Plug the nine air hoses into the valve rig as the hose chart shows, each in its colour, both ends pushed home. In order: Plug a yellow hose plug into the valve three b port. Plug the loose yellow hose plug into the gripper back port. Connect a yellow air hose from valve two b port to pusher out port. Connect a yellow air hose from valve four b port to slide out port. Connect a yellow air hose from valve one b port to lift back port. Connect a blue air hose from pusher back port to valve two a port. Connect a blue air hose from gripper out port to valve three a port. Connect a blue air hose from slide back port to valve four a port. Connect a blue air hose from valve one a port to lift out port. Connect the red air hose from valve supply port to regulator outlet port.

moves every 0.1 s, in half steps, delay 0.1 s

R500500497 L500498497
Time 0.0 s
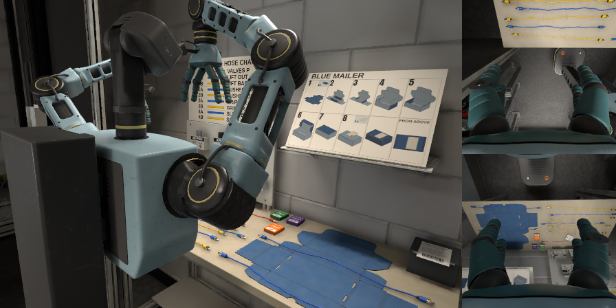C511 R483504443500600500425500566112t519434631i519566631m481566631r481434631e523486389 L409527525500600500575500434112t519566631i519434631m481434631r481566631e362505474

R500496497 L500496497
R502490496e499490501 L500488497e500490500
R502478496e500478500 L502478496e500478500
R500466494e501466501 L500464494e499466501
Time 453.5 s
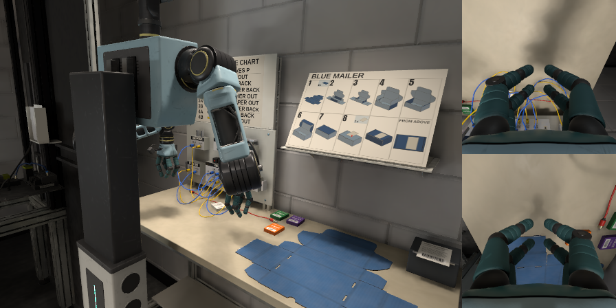C511 R510605493504600506566493575015t519484631i519515631m481516631r481485631e506547415 L436586543500600500424500565015t519516631i519484631m481485631r481516631e367546513

hold
hold
hold
hold
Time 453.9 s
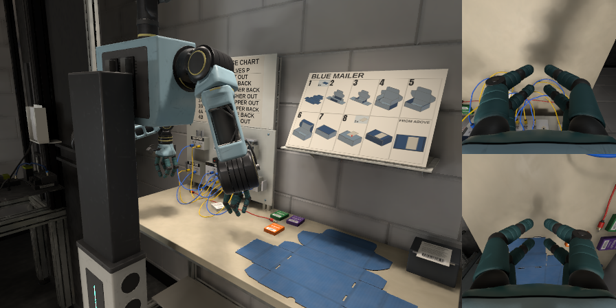C511 R508605495504600505566493575015t519484631i519515631m481516631r481485631e505547415 L434586544500600500424500565015t519516631i519484631m481485631r481516631e366546513

R529500528
R556500562
R584498594
R598496609
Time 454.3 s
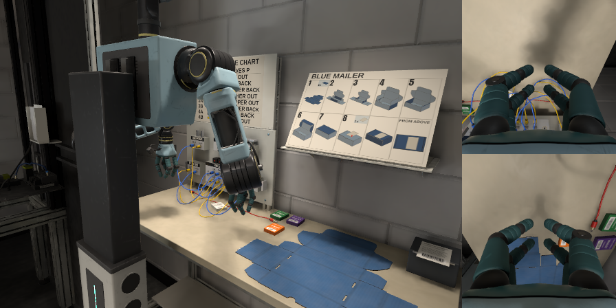C511 R515605501504600505566493575015t519484631i519515631m481516631r481485631e507548420 L434586544500600500424500565015t519516631i519484631m481485631r481516631e366546513

R603496614
R602496613500500500500
R594496601
R577494584
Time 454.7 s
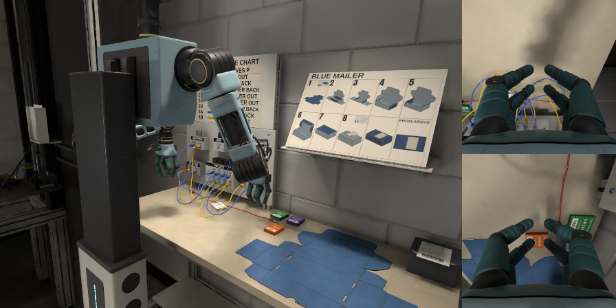C511 R533605521503600504566495575015t519484631i519515631m481516631r481485631e514548441 L434586544500600500424500565015t519516631i519484631m481485631r481516631e366546513

R548494554
R522496523
hold
hold
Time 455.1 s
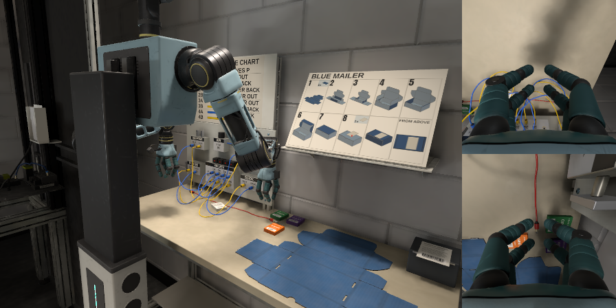C511 R541605530504600504566495575015t519484631i519515631m481516631r481485631e518545454 L434586544500600500424500565015t519516631i519484631m481485631r481516631e366546512

hold
R493538498500502500500
R487576501
R484598501
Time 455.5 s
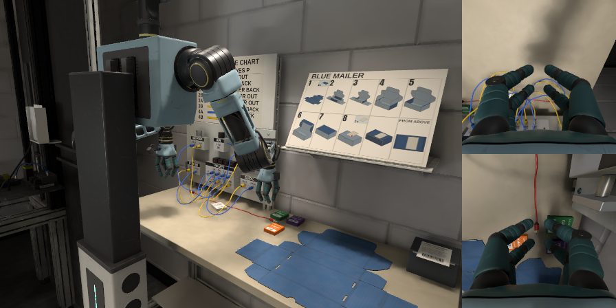C511 R541608530504600504566494574015t519484631i519515631m481516631r481485631e517545455 L434586544500600500424500565015t519516631i519484631m481485631r481516631e366546512

R487596501
R493578498
R497558497
R499532499
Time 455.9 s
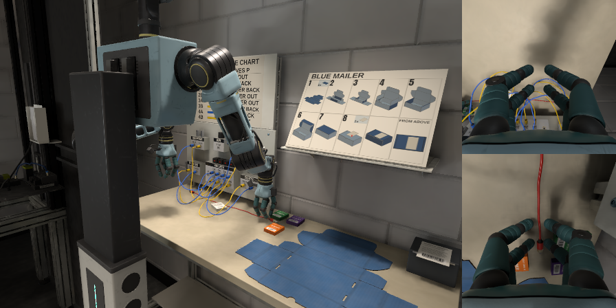C511 R539624531503600504567495574015t519484631i519515631m481516631r481485631e514545459 L434586544500600500424500565015t519516631i519484631m481485631r481516631e366546513

hold
hold
hold
Rr500499500
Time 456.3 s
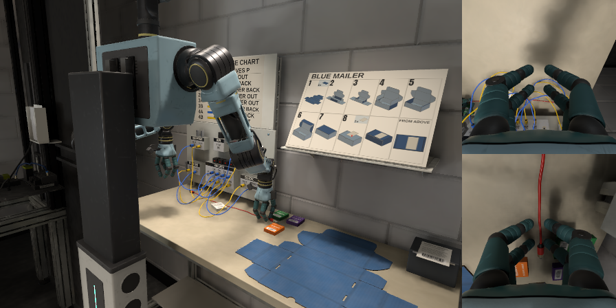C511 R539626531504600504567494574014t519485631i519515631m481516631r481485631e513544461 L434586544500600500424500565015t519516631i519484631m481485631r481516631e366546513

Rt500503500i500497500m500496500r500503500
R500508500501502499500t500506498i500492497m500491497r500508497
R500510503t500512495i500483493m500482492r500517493
R501508504t500516493i500478489m500478488r500522489
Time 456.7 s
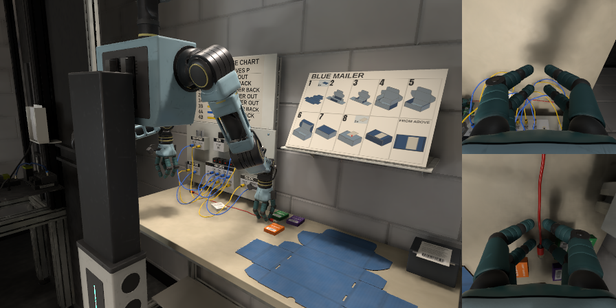C511 R539627531504600504567494574007t518487630i519511630m481510630r481489630e513544461 L434586544500600500424500565015t519516631i519484631m481485631r481516631e366546513

Rt500511495i500484492m500483491r500517491
Rt500505499i500493497m500489495r500511496
R500504500t500504499r500510496
Rm500490496
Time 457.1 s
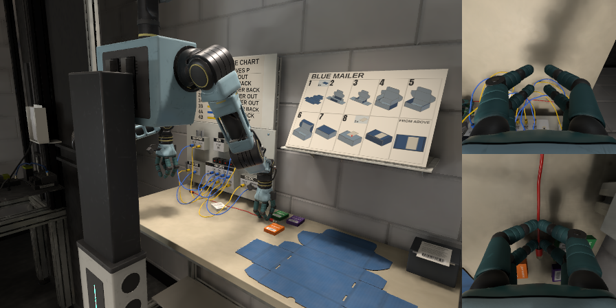C511 R539627531504600504567494574000t519492628i519505628m481508629r481492629e513544462 L434586544500600500424500565015t519516631i519484631m481485631r481516631e366546513

Ri500494498r500510497
Ri500493497m500489495r500511496
Rt500510496i500486493m500482491r500518492
Rt500510495i500484492m500481490r500519491
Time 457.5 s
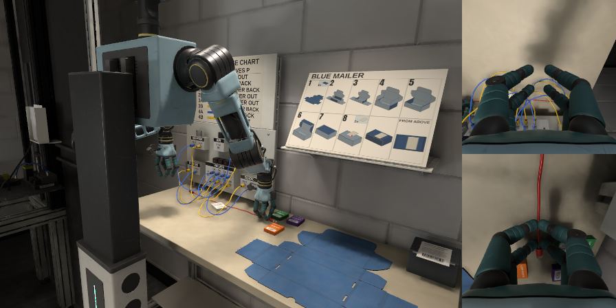C511 R539627531504600504567494574000t519492629i519505628m481508629r481492629e513544462 L434586544500600500424500565015t519516631i519484631m481485631r481516631e366546513

Rt500510495i500484491r500519490
Rt500510495m500480489
R500502500
R500500500
R500498500
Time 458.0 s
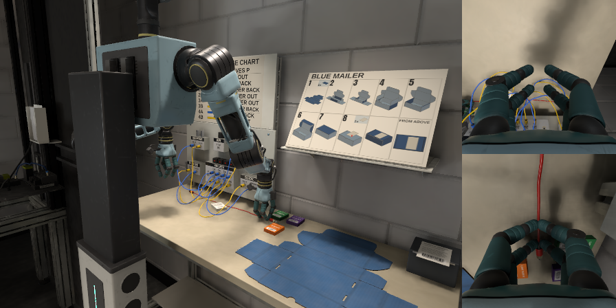C511 R539627531504600504567494574000t519493629i519505628m481508629r481492629e513544462 L434586544500600500424500565015t519516631i519484631m481485631r481516631e366546513

hold
R499496499t500508497i500488494m500484492r500516493
R500492497t500504499i500494497m500491496r500509497
R509480489506500494500t500502500i500496499m500493498r500507498
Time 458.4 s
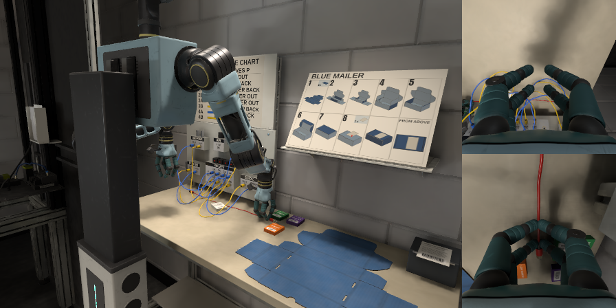C511 R539627531504600505567494574000t519493629i519505628m481508629r481492629e513544461 L434586544500600500424500565015t519516631i519484631m481485631r481516631e366546513

R517468481515498486500t500503499i500496498m500492497
R528466471525498477500i500495498r500508497
R531474465535498470500t500506498i500492497m500489495r500511496
R535482461541498464500t500507497i500490495m500486494r500513494
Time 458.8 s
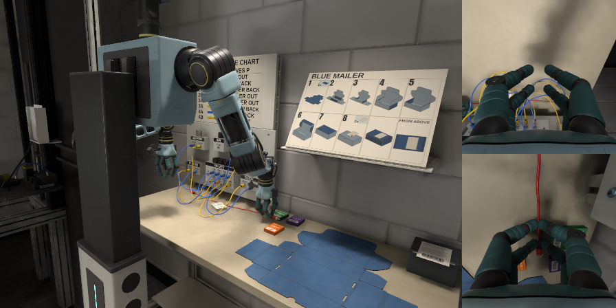C511 R542623529511599512566484573000t519492629i519506629m481509630r481492630e514547452 L434586544500600500424500565015t519516631i519484631m481485631r481516631e366546512

R535484461542498463500t500509496i500488494m500484492r500515493
R523488472530498474500t500510495i500485492m500481490r500518491
Rt500511494i500483491m500479489r500520489
R503498497506500494500t500510495i500485492m500481490r500518491
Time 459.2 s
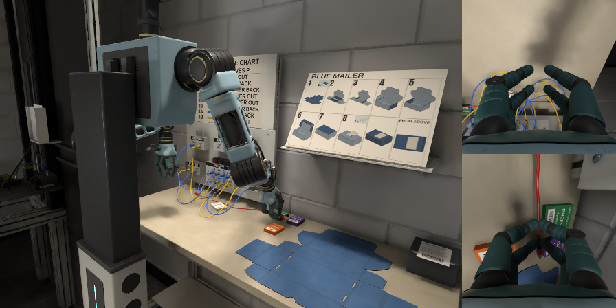C511 R548619523530589534559455567000t519493629i519505629m481508630r481492630e512549434 L434586544500600500424500565015t519516631i519484631m481485631r481516631e366546513

Rt500505498i500492496m500488495r500511495
Rt500503499i500495498m500491496r500508496
hold
Rr500509496
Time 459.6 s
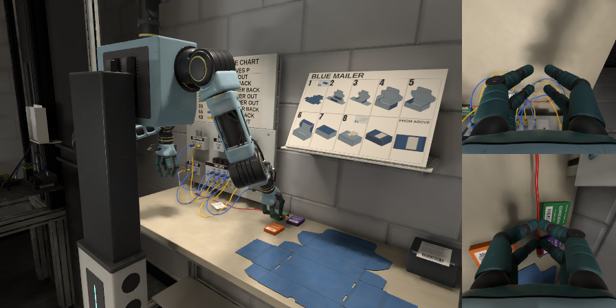C511 R549619523532588536558452566000t519493629i519505629m481508630r481492630e512549433 L434586544500600500424500565015t519516631i519484631m481485631r481516631e366546513

Rt500504498
Ri500494497
hold
hold
B500499500
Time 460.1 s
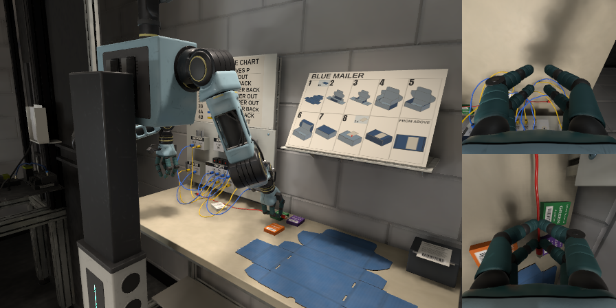C511 R549619523532588536558452566000t519493629i519505629m481508630r481492630e512549433 L434586544500600500424500565015t519516631i519484631m481485631r481516631e366546513

B500497500
B500496500
B500494500
R500500497 B500493500
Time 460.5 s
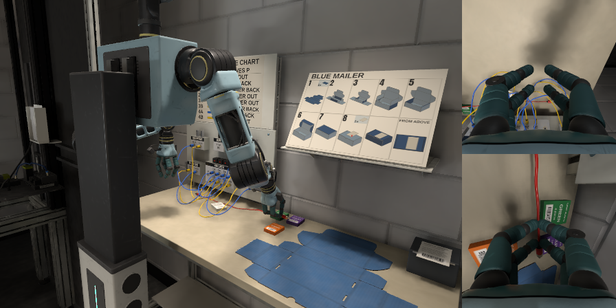C511 R550619523532588536558452566000t519493629i519505629m481508630r481492630e512549432 L435586543500600500424500565015t519516631i519484631m481485631r481516631e367546512

B500492500
B500491500
B500490500
B500490500
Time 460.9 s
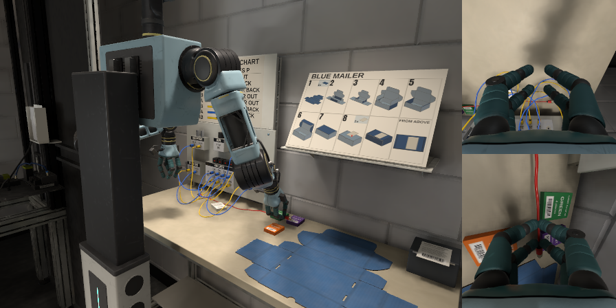C511 R553619520532588536558452566000t519493629i519505629m481508630r481492630e515549430 L438586541500600500424500565015t519516631i519484631m481485631r481516631e370546510

B500490500
B501490500
B501490500
B500490500
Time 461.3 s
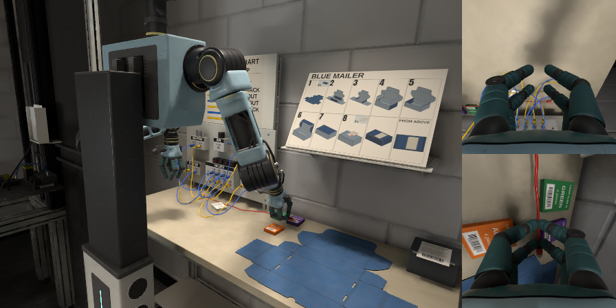C511 R556619517532588536558452566000t519493629i519505629m481508630r481492630e518549427 L441586538500600500424500565015t519516631i519484631m481485631r481516631e373546507

B500491500
B500492500
B500494500
B500495500
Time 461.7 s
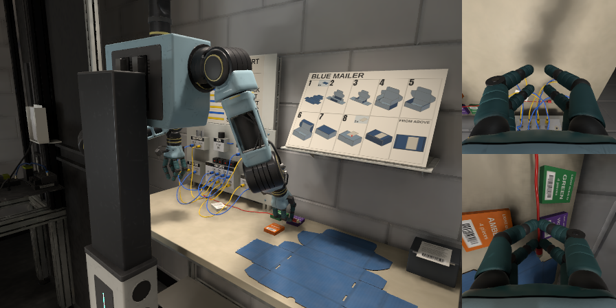C511 R559619515532588536558452566000t519493629i519505629m481508630r481492630e521549425 L444586535500600500424500565015t519516631i519484631m481485631r481516631e376546504

B500496500
hold
hold
B500499500
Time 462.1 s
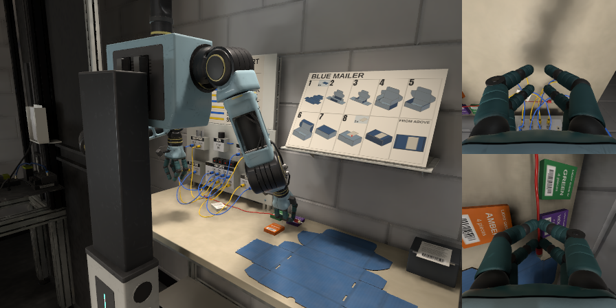C511 R560619514532588536558452566000t519493629i519505629m481508630r481492630e523549424 L445586535500600500424500565015t519516631i519484631m481485631r481516631e377546503

B500497500
B500495500
B500494500
B500493500
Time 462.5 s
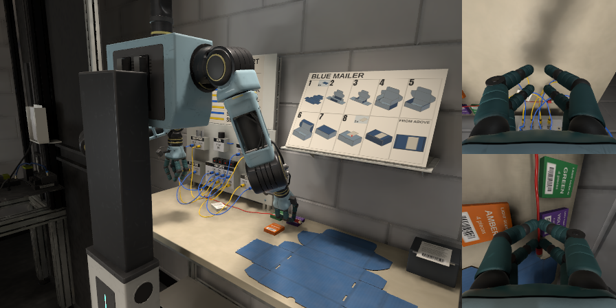C511 R561619513532588536558452566000t519493629i519505629m481508630r481492630e524549423 L446586534500600500424500565015t519516631i519484631m481485631r481516631e378546503

B500492500
B500491501
B500490501
B500490500
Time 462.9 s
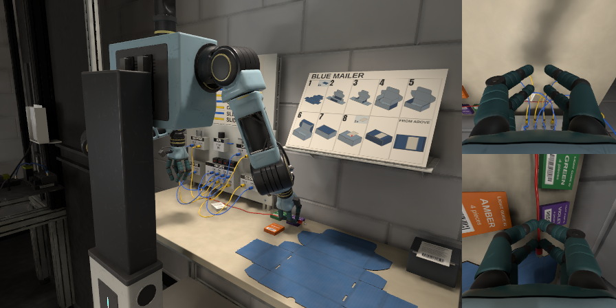C511 R564619511532588536558452566000t519493629i519505629m481508630r481492630e526549421 L449586532500600500424500565015t519516631i519484631m481485631r481516631e380546500

B500490500
B500490500
B501490500
B501490500
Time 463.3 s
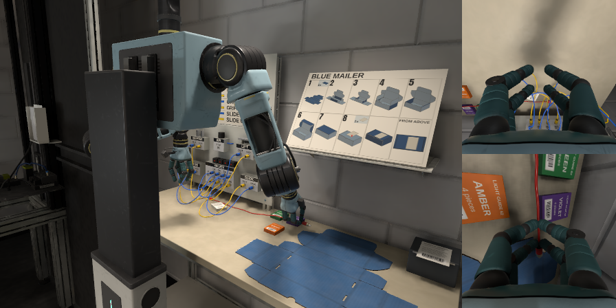C511 R567619508532588536558452566000t519493629i519505629m481508630r481492630e529549418 L452586529500600500424500565015t519516631i519484631m481485631r481516631e384546498

B500491500
B500493500
B500494500
B500495500
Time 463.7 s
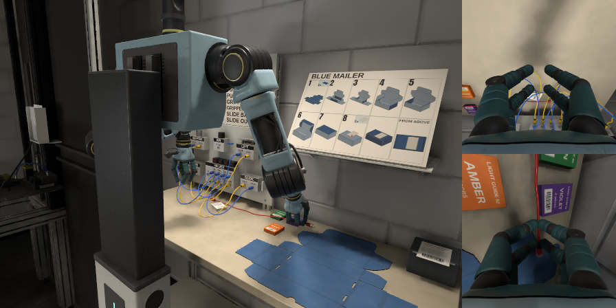C511 R570619506532588536558452566000t519493629i519505629m481508630r481492630e532549416 L455586526500600500424500565015t519516631i519484631m481485631r481516631e387546495

B500496500
hold
hold
B500499500
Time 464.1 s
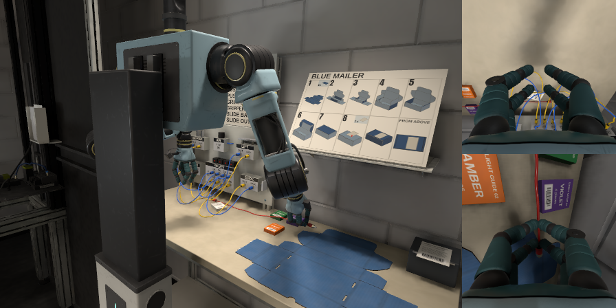C511 R571619505532588536558452566000t519493629i519505629m481508630r481492630e534549415 L456586526500600500424500565015t519516631i519484631m481485631r481516631e388546494

B500497500
B500495500
B500494500
B500493500
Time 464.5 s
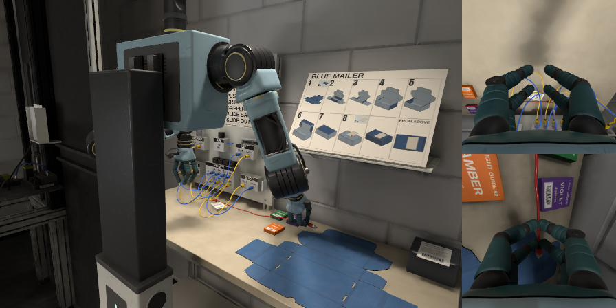C511 R572619504532588536558452566000t519493629i519505629m481508630r481492630e535549414 L457586525500600500424500565015t519516631i519484631m481485631r481516631e389546493

B500492500
B500491500
B500490500
B500490500
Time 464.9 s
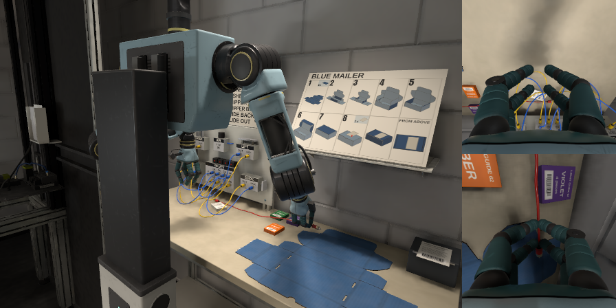C511 R575619502532588536558452566000t519493629i519505629m481508630r481492630e537549412 L460586522500600500424500565015t519516631i519484631m481485631r481516631e391546491

B500490500
B500490500
B500490500
B500490500
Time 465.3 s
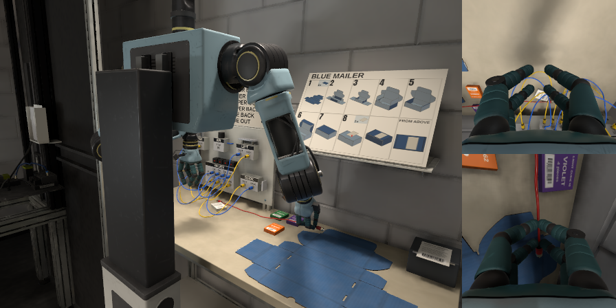C511 R578619499532588536558452566000t519493629i519505629m481508630r481492630e540549409 L463586520500600500424500565015t519516631i519484631m481485631r481516631e395546488

B500491500
B500492500
B500494500
B500495500
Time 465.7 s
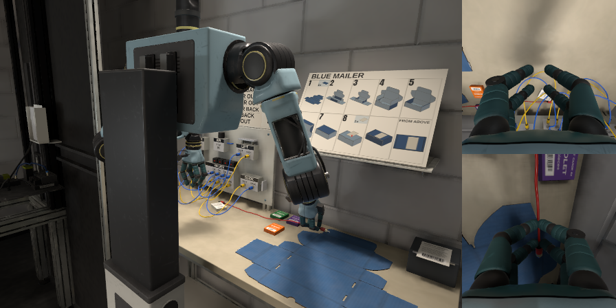C511 R581619497532588536558452566000t519493629i519505629m481508630r481491630e543549406 L466586517500600500424500565015t519516631i519484631m481485631r481516631e398546486

B500496500
hold
hold
B500499500
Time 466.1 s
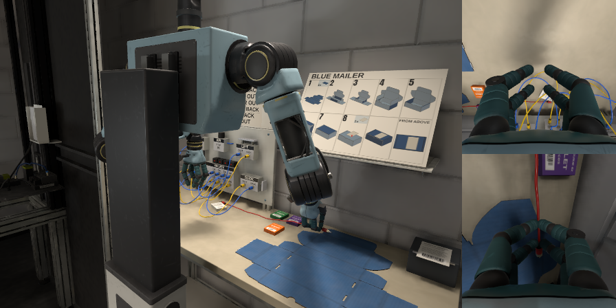C511 R582619496532588536558452566000t519493629i519505629m481508630r481491630e545549405 L467586516500600500424500565015t519516631i519484631m481485631r481516631e399546485

B500497500
B500496500
B501494500
B501493500
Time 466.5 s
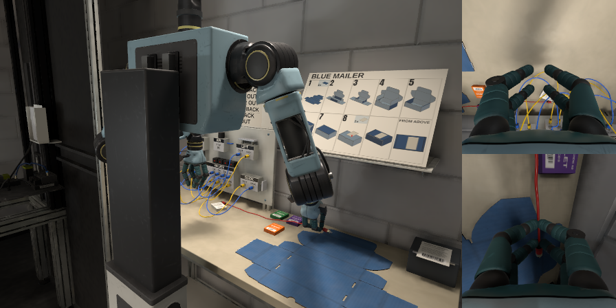C511 R583619495532588536558452566000t519493629i519505629m481508630r481491630e545549405 L468586516500600500424500565015t519516631i519484631m481485631r481516631e400546484

B500492500
B500491500
B500490500
B500490500
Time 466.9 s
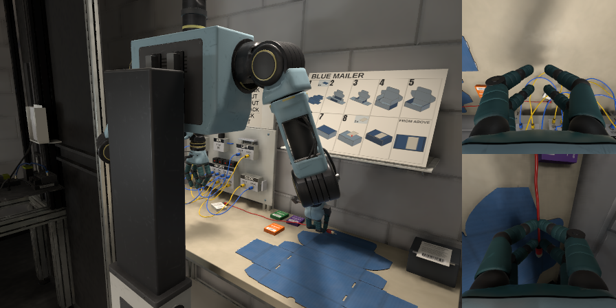C511 R586619493532588536558452566000t519493629i519505629m481508630r481491630e548549403 L471586513500600500424500565015t519516631i519484631m481485631r481516631e402546482

B500490500
B500489500
B500490500
B500491501
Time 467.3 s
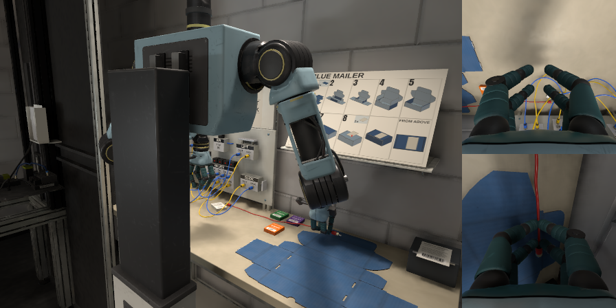C511 R589619490532588536558452566000t519493629i519505629m481508630r481491630e552549400 L474586510500600500424500565015t519516631i519484631m481485631r481516631e406546479

B500491500
B500492500
B500494500
B500495500
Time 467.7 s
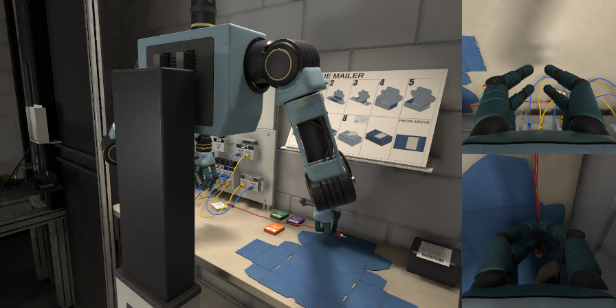C511 R592619488532588536558452566000t519493629i519505629m481508630r481491631e554549397 L477586508500600500424500565015t519516631i519484631m481485631r481516631e409546477

B500496500
hold
hold
B500498500
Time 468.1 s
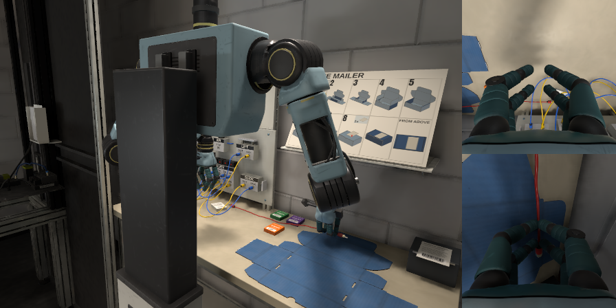C511 R593619487532588536558452566000t519493629i519505629m481508630r481491631e556549396 L478586507500600500424500565015t519516631i519484631m481485631r481516631e410546476

B500496500
B500494500
B500492500
B501491500
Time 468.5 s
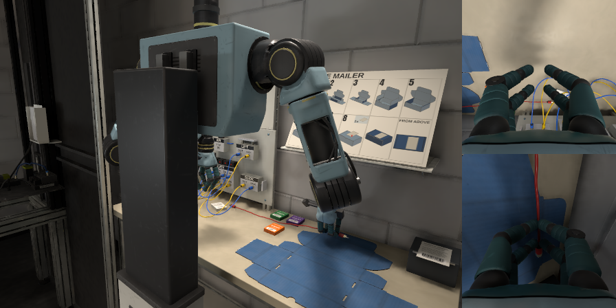C511 R594619486532588536558452566000t519493629i519505629m481508630r481491631e557549395 L479586506500600500424500565015t519516631i519484631m481485631r481516631e411546475

B501490500
B500490500
B500491500
B500492500
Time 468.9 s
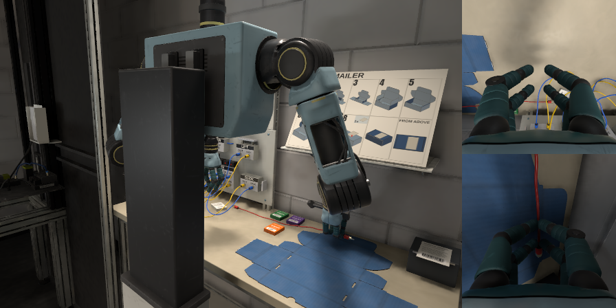C511 R597619483532588536558452566000t519493629i519505629m481508630r481491631e560549393 L483586503500600500424500565015t519516631i519484631m481485631r481516631e414546472

B500493500
B500495500
hold
hold
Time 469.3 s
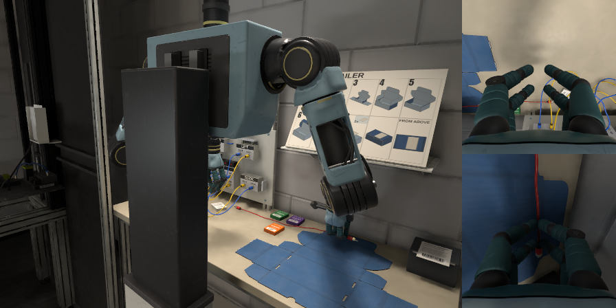C511 R599619481532588536558452566000t519493629i519505629m481508630r481491631e562549391 L485586502500600500424500565015t519516631i519484631m481485631r481516631e417546470

hold
hold
hold
hold
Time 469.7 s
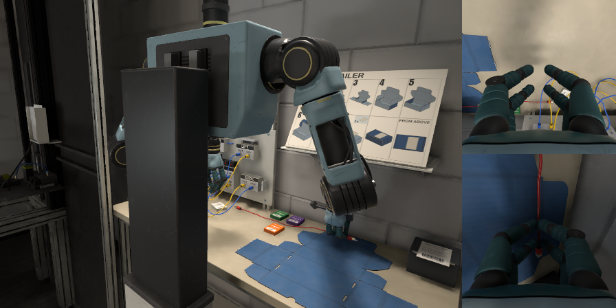C511 R599619481532588536558452566000t519493629i519505629m481508630r481491631e562549391 L484586502500600500424500565015t519516631i519484631m481485631r481516631e417546470

hold
hold
R496498493500502500500 L520506506500484500500
R492498488 L539514515500466500500
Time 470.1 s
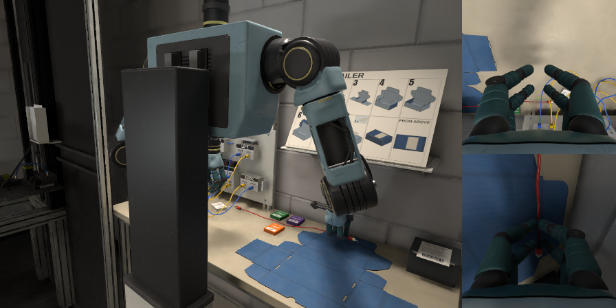C511 R599619481532588536558452566000t519493629i519505629m481508630r481491631e562549391 L485586502500600500424500565015t519516631i519484631m481485631r481516631e417546470

R492498486500504500500 L560518523500452500500
R493500484500504500500 L569520526501448499500
R493500484499504501500 L566518526501450499500
R492500486499504501500 L556516521501456499500
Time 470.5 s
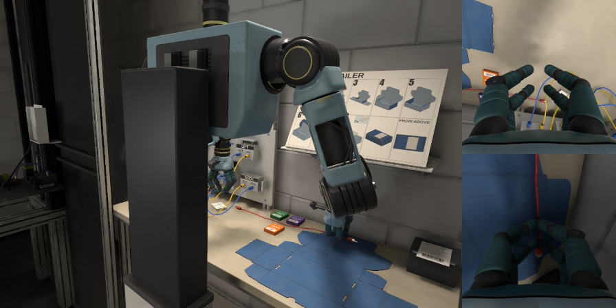C511 R598619479532588535559452565000t519493629i519505629m481508630r481491631e561549389 L495590506500600500409500541015t519516631i519484631m481485631r481516631e428551470

R493498490 L534510512501470499500
L515504505
hold
hold
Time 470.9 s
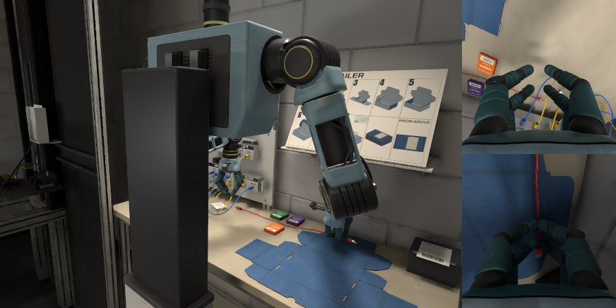C511 R597619478532588534560453564000t519493629i519505629m481508630r481491631e561549388 L501592508500600500403500525015t519516631i519484631m481485631r481516631e437553470

hold
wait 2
L497500500
L496500501
hold
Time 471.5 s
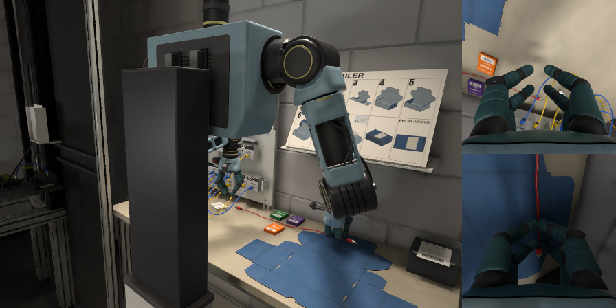C511 R597619478532588534561453564000t519493629i519505629m481508630r481491631e561549388 L501592509500600500403500525015t519516631i519484631m481485631r481516631e437553470

L497500500
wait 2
Le497500508
Le484498532
Le470494556
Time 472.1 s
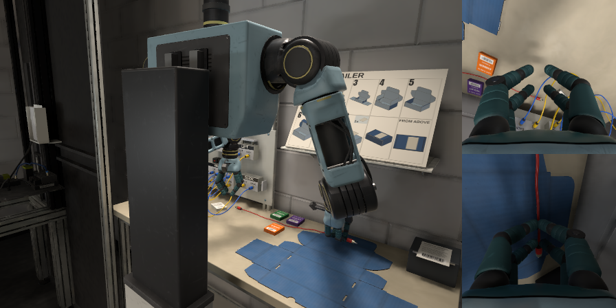C511 R597619477532588534561453564000t519493629i519505629m481508630r481491631e561549388 L501592509500600500403500525015t519516631i519484631m481485631r481516631e437553470

R499498501 Le466488568
Le473490553
hold
hold
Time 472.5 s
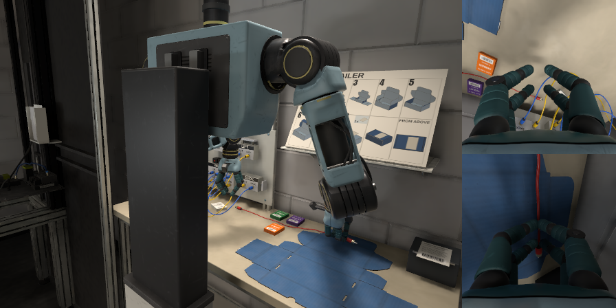C511 R597619478532588534560453564000t519493629i519505629m481508630r481491631e561549388 L501592509500600501403500525015t519516631i519484631m481485631r481516631e432551480

hold
hold
R487500469499508501500 L525508509500480500500
R476500440497514503500 L552516523500460500500
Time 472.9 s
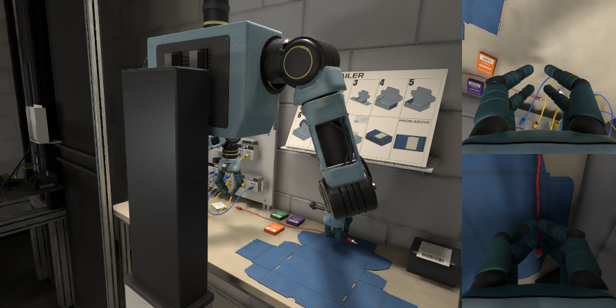C511 R597619478532588534561453564000t519493629i519505629m481508630r481491631e561550388 L501592509500600500403500525015t519516631i519484631m481485631r481516631e431551481

R477500415496520504500 L577524535500440500500
R490500408494520506500t500506498i500492496m500489495r500513494 L592528539500428500500
R504500408494520508500t500508497i500489495m500486494r500515493 L599530544501422499500
R515500414494516508500t500509496i500487493m500484492r500517491 L602530547501420499500
